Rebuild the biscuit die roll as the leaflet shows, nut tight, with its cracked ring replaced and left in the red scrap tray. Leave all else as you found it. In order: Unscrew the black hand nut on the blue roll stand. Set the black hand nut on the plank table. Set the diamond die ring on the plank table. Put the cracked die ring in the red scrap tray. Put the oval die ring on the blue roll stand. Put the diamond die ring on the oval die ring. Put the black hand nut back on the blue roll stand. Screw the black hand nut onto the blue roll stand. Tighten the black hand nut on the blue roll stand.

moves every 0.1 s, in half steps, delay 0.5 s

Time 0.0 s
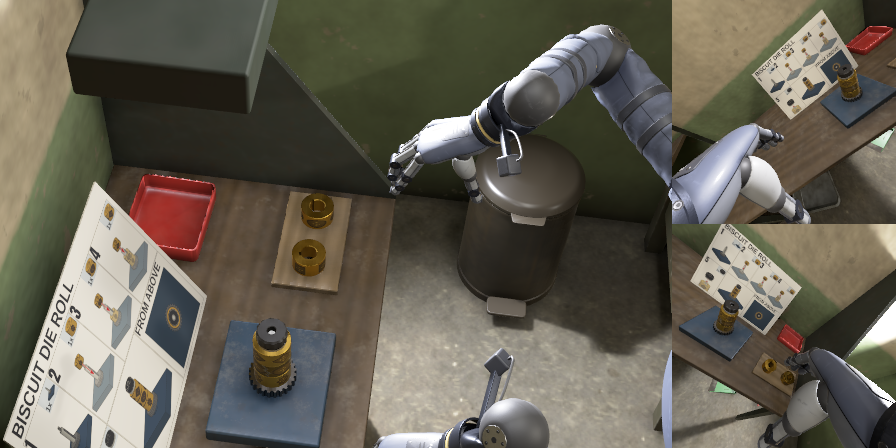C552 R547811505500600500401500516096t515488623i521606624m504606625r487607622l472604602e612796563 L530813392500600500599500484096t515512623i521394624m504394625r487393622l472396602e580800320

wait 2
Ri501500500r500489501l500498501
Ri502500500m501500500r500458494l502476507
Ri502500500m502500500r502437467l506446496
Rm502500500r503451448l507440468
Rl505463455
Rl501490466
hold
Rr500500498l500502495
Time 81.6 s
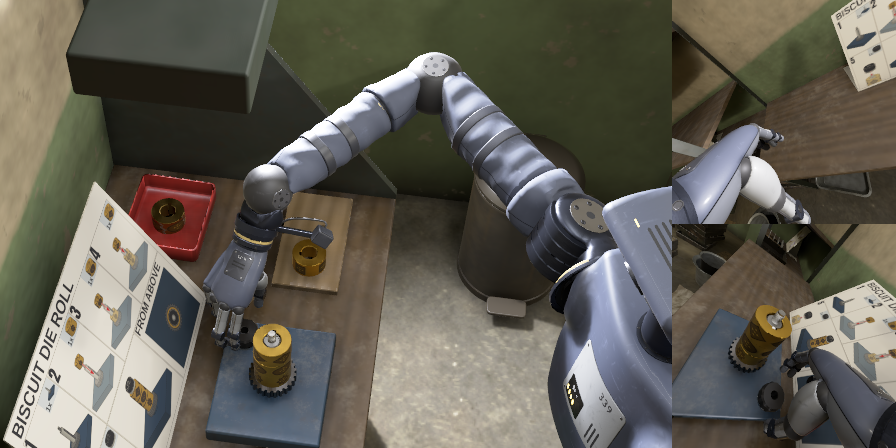C552 R477862481500600500453500412069t515504625i524588625m507589626r490540566l478539559e547803551 L519813343500600500597500523096t515512623i521394624m504394625r487393622l472396602e593801296

hold
Rt500508500i500492500m500492500
R500500500500498500500t500511500i500488500m500488500
Rt500511500i500488500m500488500
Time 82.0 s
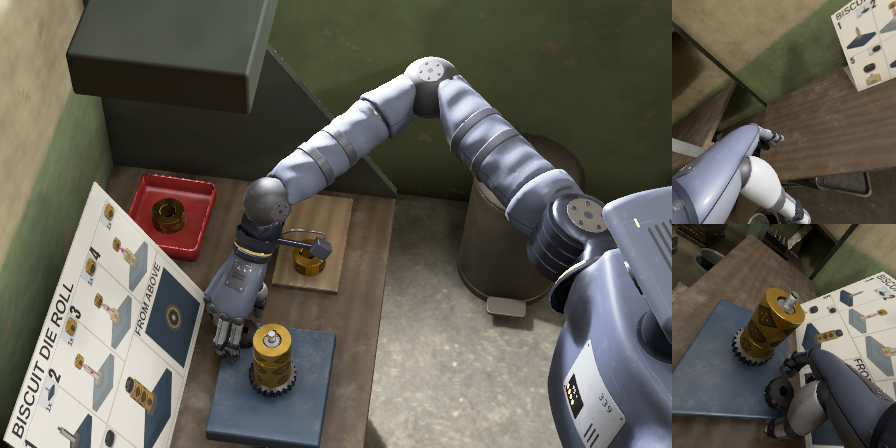C552 R477868481500600500453500412069t515504625i524588625m507589626r490540566l478539559e547804551 L519813343500600500597500523096t515512623i521394624m504394625r487393622l472396602e593801296

Rt500510500i500488500m500487500
R500500500500502500500t500510500i500488500m500487500
Rt500502500i499499500m500494500
Rt501506499i499498499m500498498
Rt502520496i498492498m499493496r500500498l501501498
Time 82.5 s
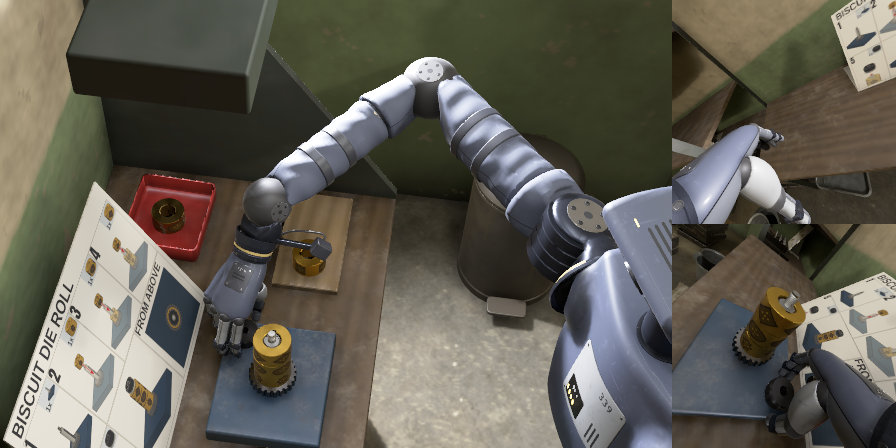C552 R477868481500600500453500411052t515513625i524579625m507580626r490540566l478539559e547804551 L519813343500600500597500523096t515512623i521394624m504394625r487393622l472396602e593801296

Rt503532491i498485496m499487494r500500497
Rt503533491i498484496m499485495l501501497
R500494500t503533490i498481495m500483494r500500497
R500468500r500500497l500500498
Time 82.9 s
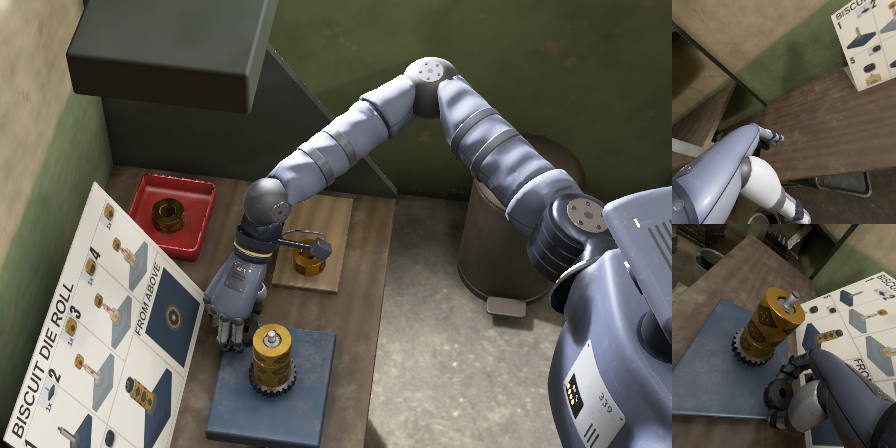C552 R477868480500600500453500412041t515515625i524572626m507571627r490540566l478539559e547804551 L519813343500600500597500523096t515512623i521394624m504394625r487393622l472396602e593801296

R500436500l500500498
R500404500r500501497l500500498e509476504
R503386499500498500500e506468500
R504378495500488500500r500501497l500501498
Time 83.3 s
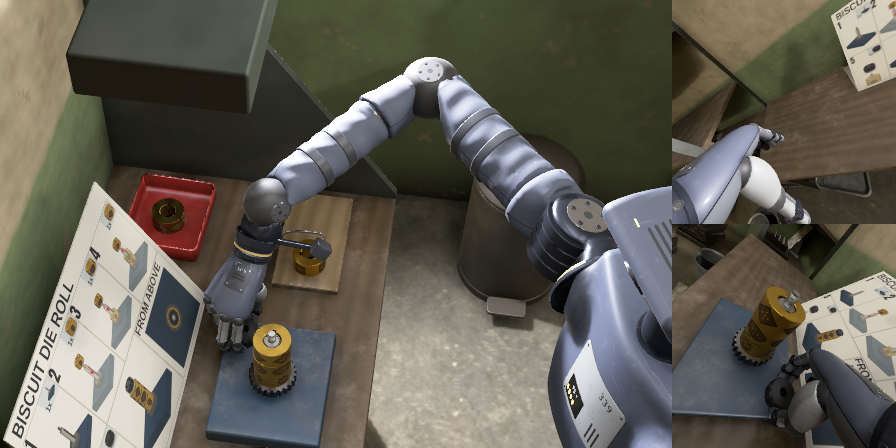C552 R477868481500600500453500412038t515519624i524572625m506572625r490540563l479540557e547804551 L519813343500600500597500523096t515512623i521394624m504394625r487393622l472396602e593801296

R506388492501474498500
R508420486501456498500
R511452479500440500500t502533489r500501498l500501498
R512478477500432500500
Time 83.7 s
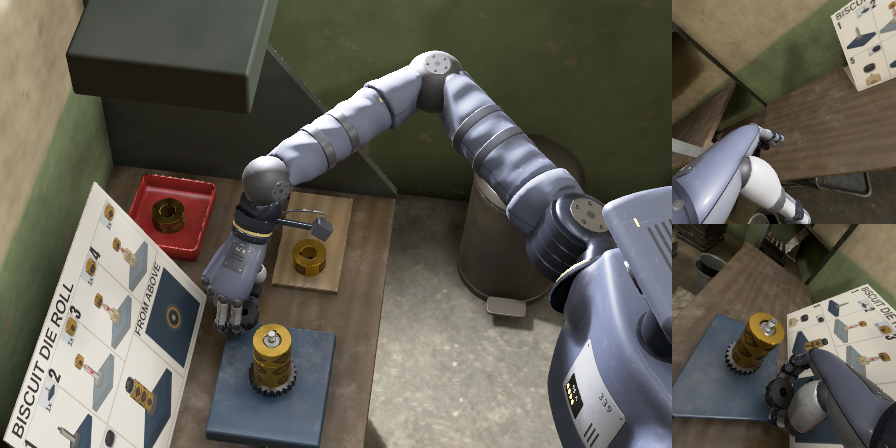C552 R476853481500600500453499412038t515518624i524572625m507571625r490541559l478540554e548802552 L519813343500600500597500523096t515512623i521394624m504394625r487393622l472396602e593801296

R512488477500430500500e454486459
R514494478500430500500e457486458
R515496476500432500500e453488452
R515500476501432498500
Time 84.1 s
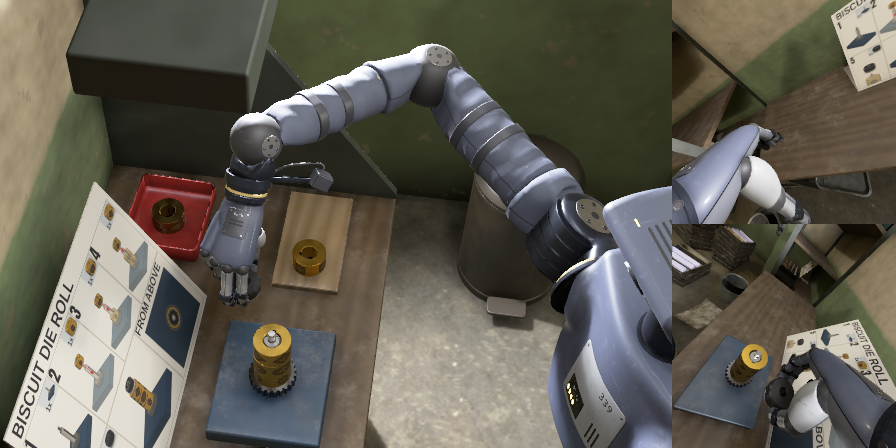C552 R478833478500600500475500403038t515518624i524572625m507571625r490541557l478541552e545796549 L519813343500600500597500523096t515512623i521394624m504394625r487393622l472396602e593801296

R512502477500430500500
R512504477500430500500
R514504478500432500500e461492444
R514504478502432501500
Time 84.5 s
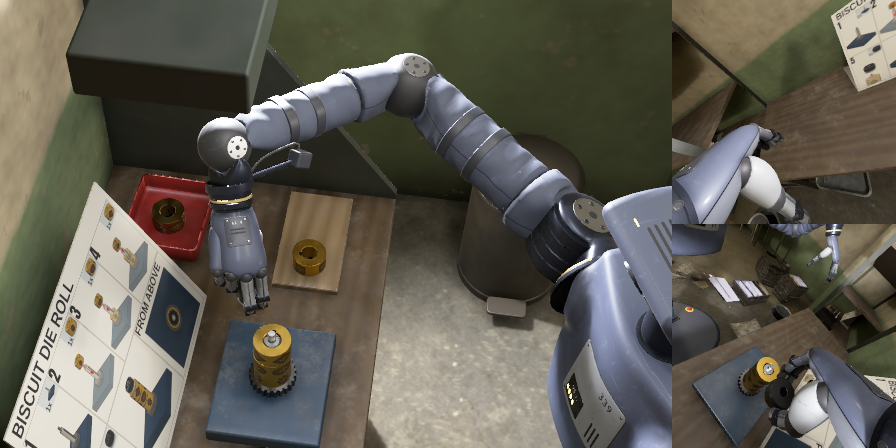C552 R481830474499600499526500404038t514518624i524572625m507571625r490542556l478542551e536793541 L519813343500600500597500523096t515512623i521394624m504394625r487393622l472396602e593801296

R514502478502432501500
R514504478500434500500
R513504479500440500500e476494453
R511504485502454501500e483488463
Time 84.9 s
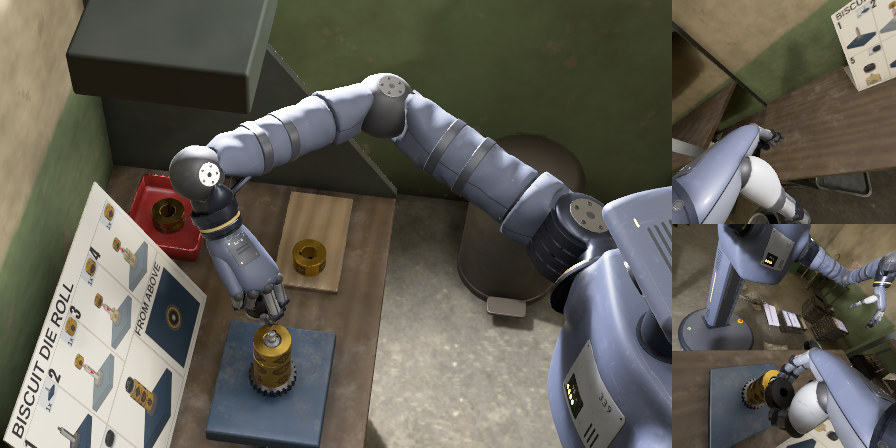C552 R484831469500600499570499429038t514518624i524572625m507571625r490542556l478542551e527793530 L519813343500600500597500523096t515512623i521394624m504394625r487393622l472396602e593801296

R507502490502468501500e493484475
R504500495500482500500e495488485
hold
R500500500
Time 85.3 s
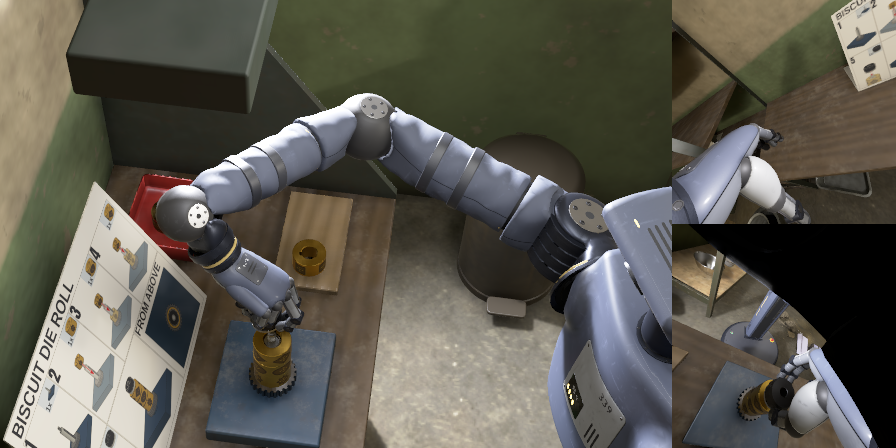C552 R487832464500600499596500471038t514518624i524572625m507571625r490542556l478542551e521792519 L519813343500600500597500523096t515512623i521394624m504394625r487393622l472396602e593801296

R500500500500500500500
hold
hold
R501508498
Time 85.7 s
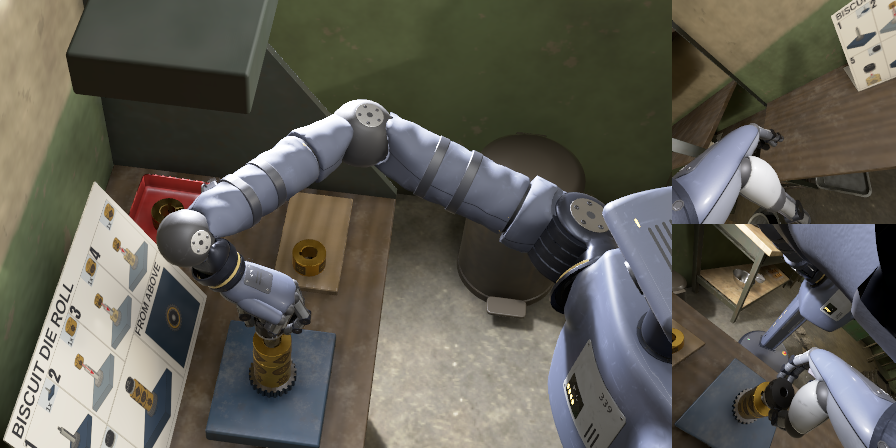C552 R488832462500600500600500492038t514518624i524572625m507571625r490542556l478542551e519790513 L519813343500600500597500523096t515512623i521394624m504394625r487393622l472396602e593800296

R503514499
R502518501t504533490r500501500
R502518501
R500518500
R500514500
R500510500
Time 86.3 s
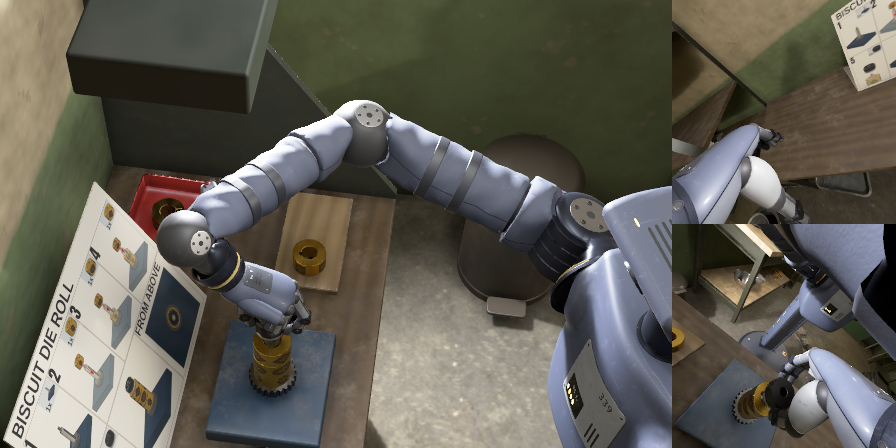C552 R488833462500600500600500492038t514518624i524572625m507571625r490542556l478542551e519790513 L519813343500600500597500523096t515512623i521394624m504394625r487393622l472396602e593801296

hold
hold
R499500502500516500500
R499500502500536500500e510496522
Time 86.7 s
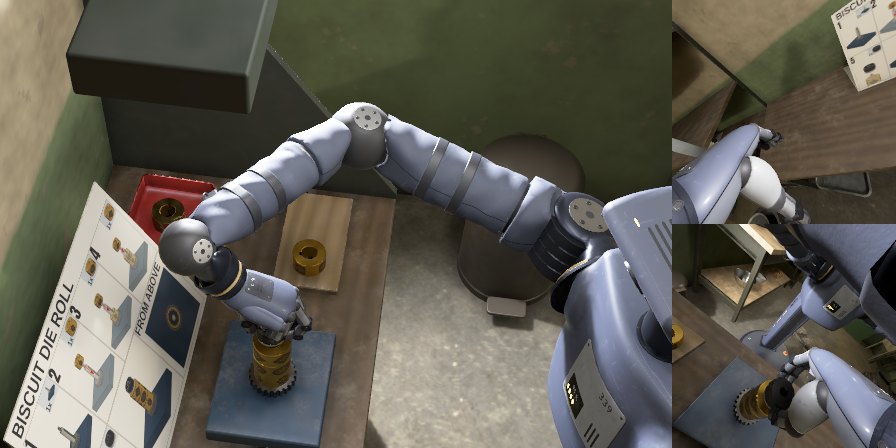C552 R488837462500600500600500492038t515518624i524572625m507571625r490543556l478542551e518792514 L519813343500600500597500523096t515512623i521394624m504394625r487393622l472396602e593801296

R499502502500566500500
R499502502500594500500e537498568
R499502502500610500500
R499502502500612500500
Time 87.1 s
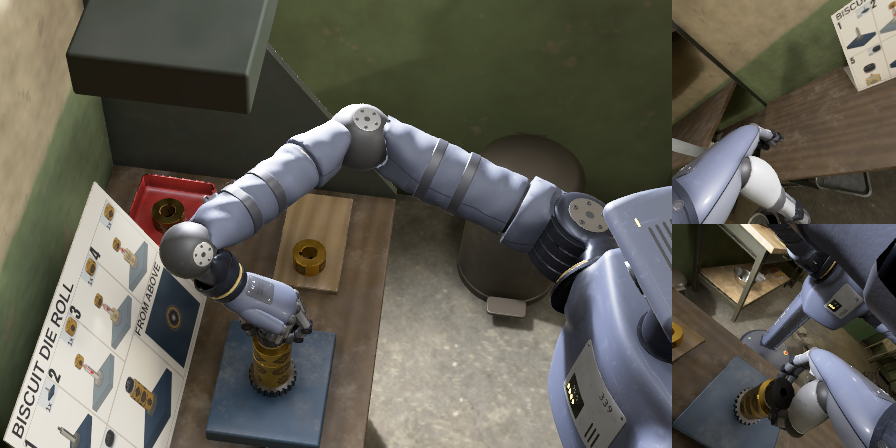C552 R489838462500600500600500492038t514518624i524572625m507571625r490543556l478542551e518792514 L519813343500600500597500523096t515512623i521394624m504394625r487393622l472396602e593800296

R498502504499612502500e565504584
R498502504499612502500
R499502502499610502500e568494566
R501502503500606500500
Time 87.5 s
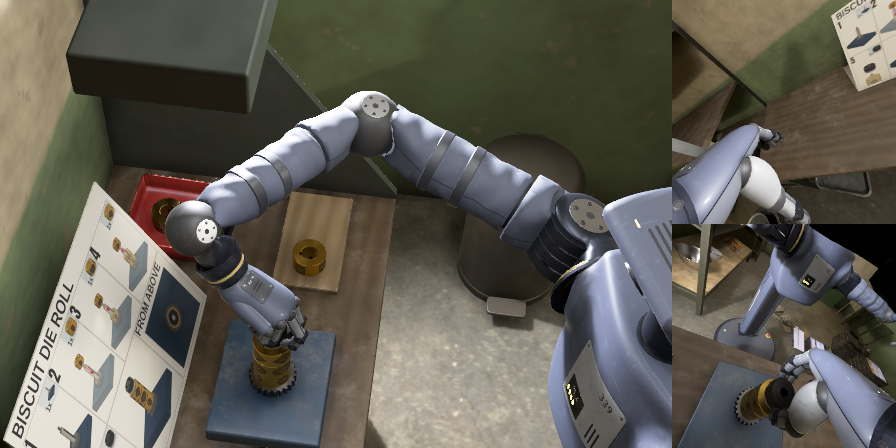C552 R488838462500600500586500449038t514518624i524572625m507571625r490543556l478542551e523792523 L519813343500600500597500523096t515512623i521394624m504394625r487393622l472396602e593801296

R501502503498598499500e550484536
R501502503499588502500t506533490
R501502503499584502500
R502502501500582500500
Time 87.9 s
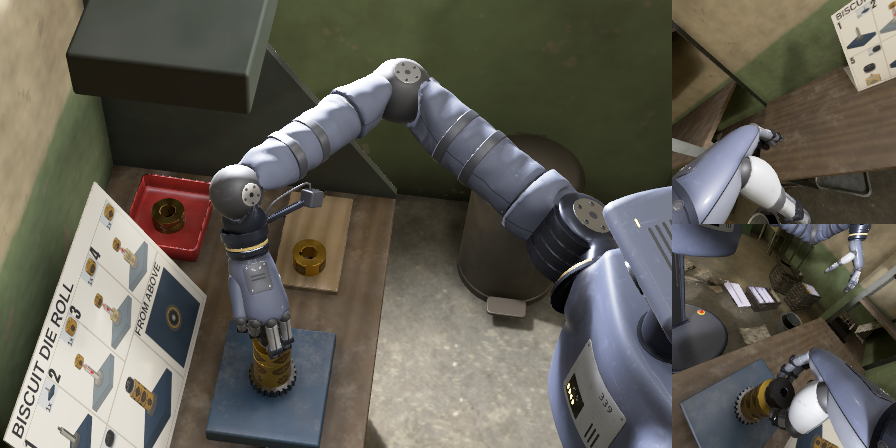C552 R488838462500600501522501402038t514519624i524572625m507572625r490543556l478542551e535793539 L519813343500600500597500523096t515512623i521394624m504394625r487393622l472396602e593800296

R502502501500582500500
R502502501503588499500e477492482
R503502499503596499500
R503502499500602500500
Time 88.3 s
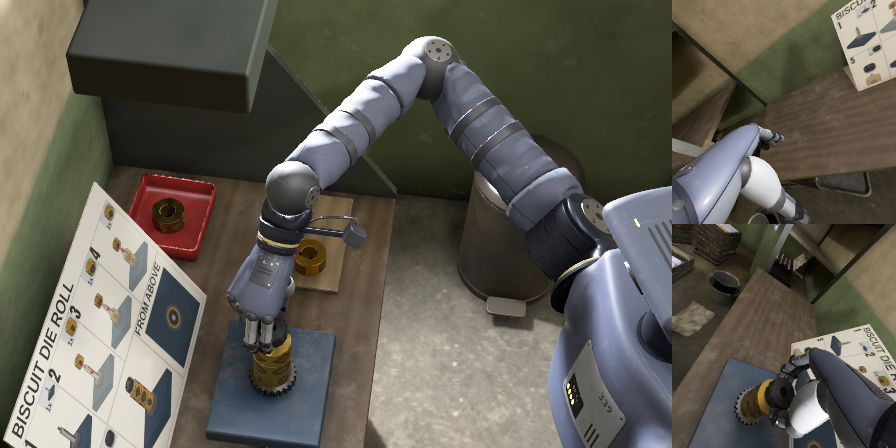C552 R488838462500600500452500412038t514519624i524572625m507572625r490543556l478542551e545790548 L519813343500600500597500523096t515512623i521394624m504394625r487393622l472396602e593800296

R503502499500606500500e447448425
R503502499502610501500
R501502498503612499500e442452400
R501502498503612499500
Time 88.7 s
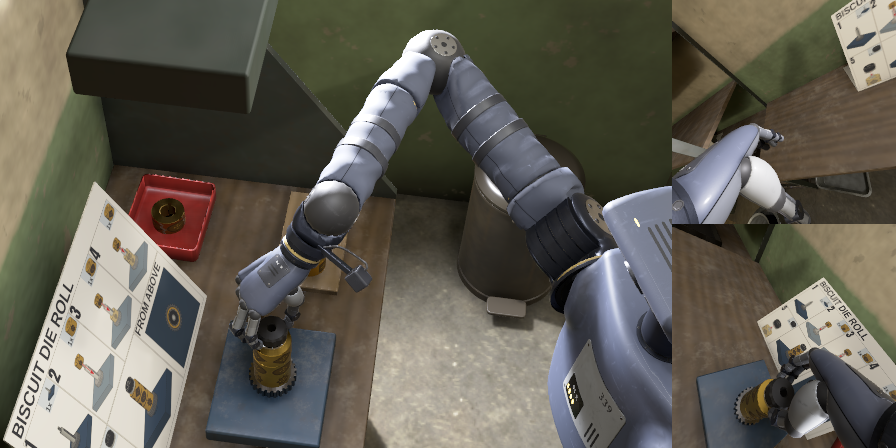C552 R488838462500600500410500456038t515519624i524572625m507571625r490543556l478542551e545787546 L519813343500600500597500523096t515512623i521394624m504394625r487393622l472396602e593801296

R501500498503612499500e454478404
R499502497501608498500e467472408
R499502497500598500500e480470420
R499500497502578501500e488480441
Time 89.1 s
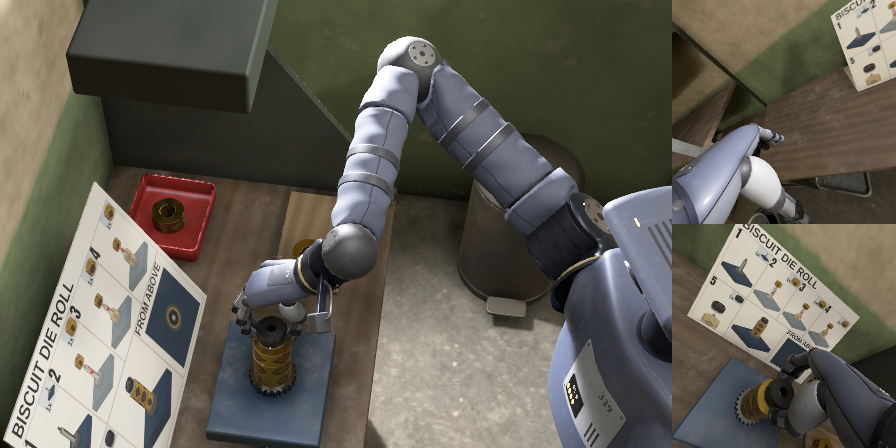C552 R488838462500600499402500520038t515518624i524572625m507571625r490543556l478542551e534779532 L519813343500600500597500523096t515512623i521394624m504394625r487393622l472396602e593801296

R499500497501544498500
hold
R499500497500502500500
hold
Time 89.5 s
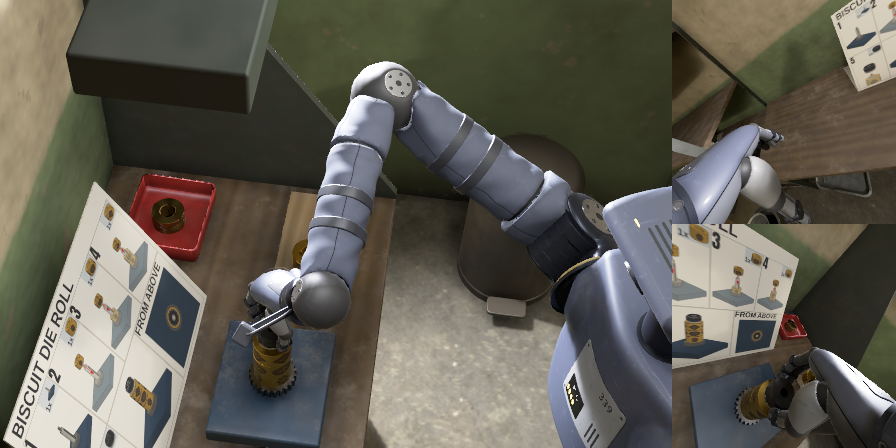C552 R488838462500600499456501590038t514518624i524571625m507571625r490543556l478542551e526772513 L519813343500600500597500523096t515512623i521394624m504394625r487393622l472396602e593801296

hold
R499502497500498500500t504521496i499489498m499490498
R499500497500496500500t501504500i500498500m500498500
R497500497500492500500t500499500i500501500m500501500
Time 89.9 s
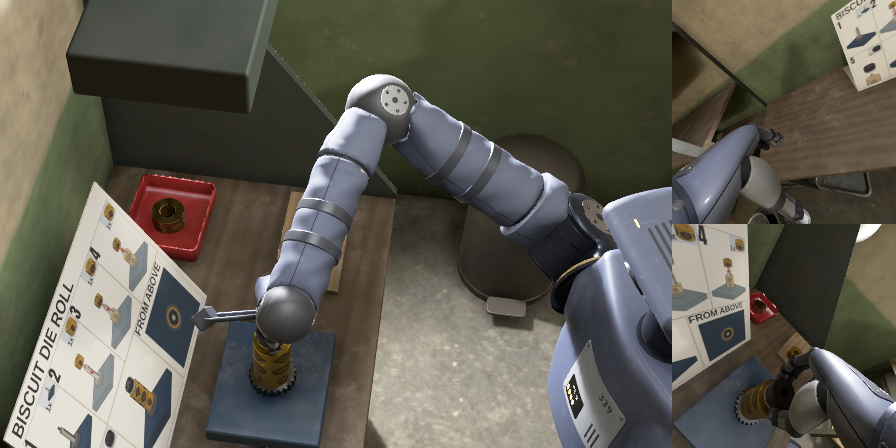C552 R488838462500600500491500600038t514518624i524572625m507572625r490543556l478542551e524770506 L519813343500600500597500523096t515512623i521394624m504394625r487393622l472396602e593801296

R497502497498480499500t500498500i500502500m500502500
R498502499498444499500t500497500i500503500m500503500
R500500500500408500500t500495500i500505500m500505500r500499501l500499501e526494557
R502498501499392502500t501495500i500506500m501507499r500499502
